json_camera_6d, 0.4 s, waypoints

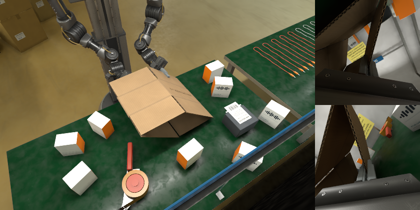R -133 -65 1019, 50 69 -53, -58 72 38, 3. L 52 -155 1077, 51 68 -53, 57 -73 -38, 3. Base. Camera 875, -2 -61 -79
{"right": {"position": [-0.133, -0.065, 1.019], "rotation": [-0.645, -0.116, -0.755, -0.579, 0.719, 0.385], "gripper": 0.003}, "left": {"position": [0.052, -0.155, 1.077], "rotation": [0.642, 0.108, 0.759, 0.573, -0.726, -0.381], "gripper": 0.003}, "base": [0.000, 0.000, 0.000]}

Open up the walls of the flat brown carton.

{"right": {"position": [-0.130, -0.096, 0.966], "rotation": [-0.333, -0.334, -0.882, -0.799, 0.597, 0.076], "gripper": 0.000}, "left": {"position": [0.057, -0.186, 1.029], "rotation": [0.328, 0.332, 0.884, 0.798, -0.598, -0.072], "gripper": 0.000}, "base": [0.000, 0.000, 0.000]}
